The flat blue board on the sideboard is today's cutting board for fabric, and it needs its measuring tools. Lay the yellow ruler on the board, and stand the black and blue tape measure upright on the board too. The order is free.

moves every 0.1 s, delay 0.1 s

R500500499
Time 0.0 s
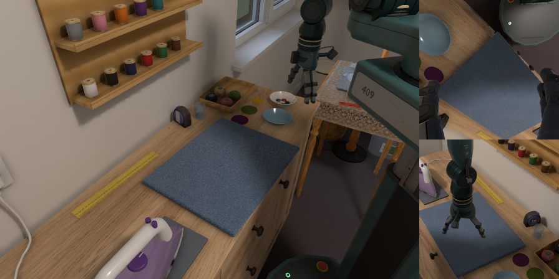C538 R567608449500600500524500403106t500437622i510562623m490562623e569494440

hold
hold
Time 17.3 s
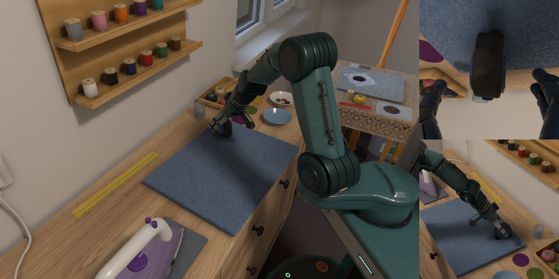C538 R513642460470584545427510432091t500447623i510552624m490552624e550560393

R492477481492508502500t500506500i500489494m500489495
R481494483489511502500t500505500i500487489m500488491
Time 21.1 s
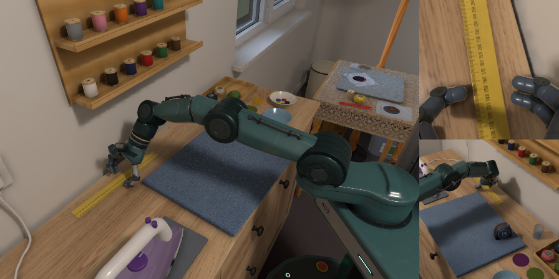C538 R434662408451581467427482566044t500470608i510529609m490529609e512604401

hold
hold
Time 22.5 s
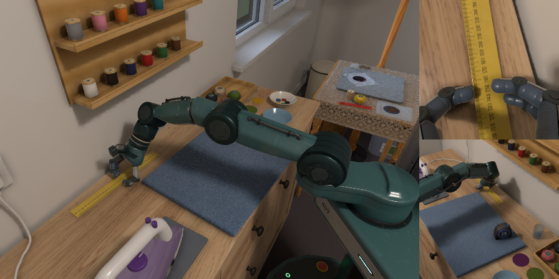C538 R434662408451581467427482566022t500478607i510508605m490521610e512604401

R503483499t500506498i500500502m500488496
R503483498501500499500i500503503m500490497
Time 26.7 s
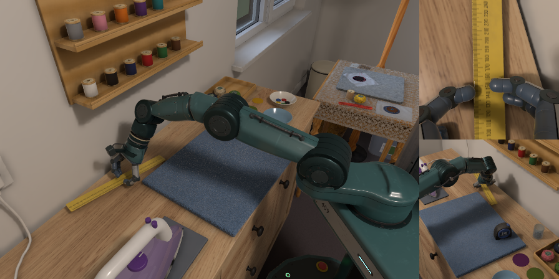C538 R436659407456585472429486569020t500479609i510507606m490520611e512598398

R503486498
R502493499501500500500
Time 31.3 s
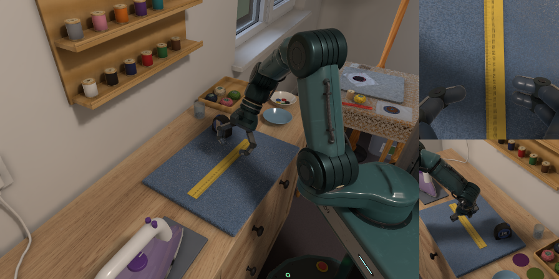C538 R518640420463587468419486557045t500469608i510529609m490530609e555558393

R512479496
R506489498
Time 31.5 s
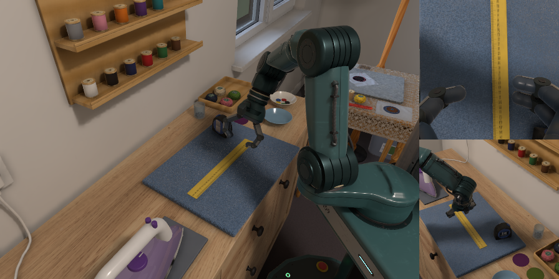C538 R522633418463587468419486557045t500469608i510529609m490530609e558556389

hold
hold
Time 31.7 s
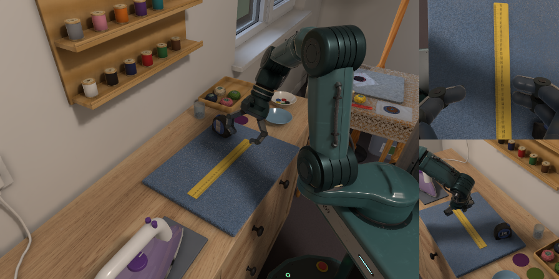C538 R523630418463587468419486557045t500469608i510529609m490530609e558555387

hold
hold
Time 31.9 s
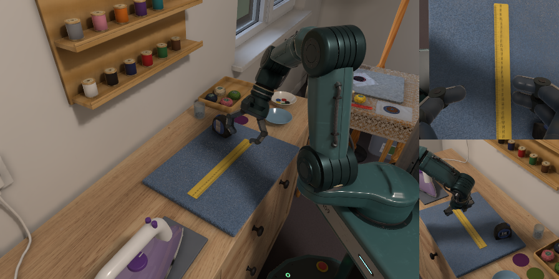C538 R523631418463587467419486556045t500469608i510529609m490530609e558555387

hold
hold
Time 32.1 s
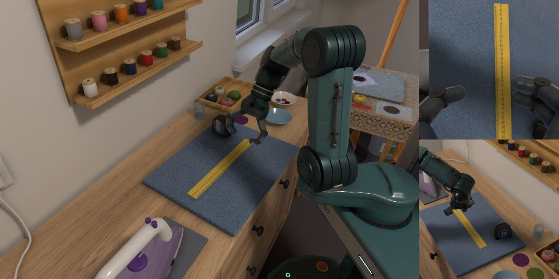C538 R523631418463587467419486556045t500469608i510529609m490530609e558555387

hold
hold
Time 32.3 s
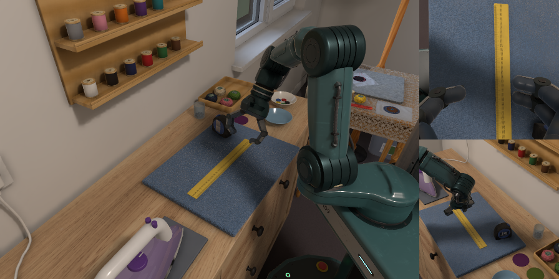C538 R523631418463587467419486556045t500469608i510529609m490530609e558555387

hold
hold
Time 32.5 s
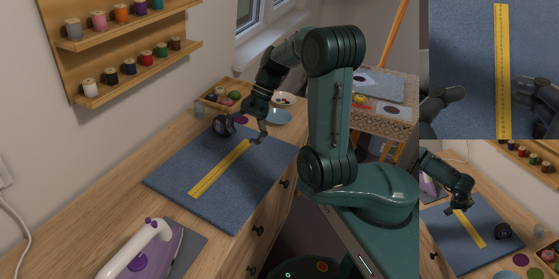C538 R523631418463587467419486556045t500469608i510529609m490530609e558555387

done
